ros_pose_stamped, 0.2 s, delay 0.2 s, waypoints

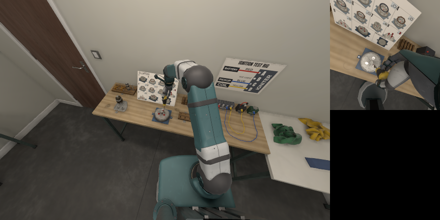R 594 188 278, -51 31 -80, 69 -40 -60, 36, tips 16 20 124, 23 66 124, 6 74 125. Base. Head 1 54. Camera 13 174 925, 59 1 -81, 2 -100 0
pose: {position: {x: 0.5943, y: 0.1878, z: 0.2779}, orientation: {x: -0.824, y: -0.472, z: 0.153, w: 0.274}}
gripper: {position: 0.0355}
thumb: {thumb_x: 0.0155, thumb_y: 0.0197, thumb_z: 0.1239}
index: {index_x: 0.0235, index_y: 0.0665, index_z: 0.1245}
middle: {middle_x: 0.0065, middle_y: 0.0739, middle_z: 0.1253}
base: {forward: 0.0000, left: 0.0000, turn_left: 0.000}
head: {pan: 0.017, tilt: 0.943}

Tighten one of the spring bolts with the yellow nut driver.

pose: {position: {x: 0.5914, y: 0.1865, z: 0.2777}, orientation: {x: -0.944, y: -0.091, z: 0.030, w: 0.316}}
gripper: {position: 0.0217}
thumb: {thumb_x: 0.0165, thumb_y: 0.0324, thumb_z: 0.1218}
index: {index_x: 0.0225, index_y: 0.0627, index_z: 0.1234}
middle: {middle_x: 0.0064, middle_y: 0.0640, middle_z: 0.1227}
base: {forward: -0.0002, left: 0.0000, turn_left: 0.000}
head: {pan: 0.015, tilt: 0.941}
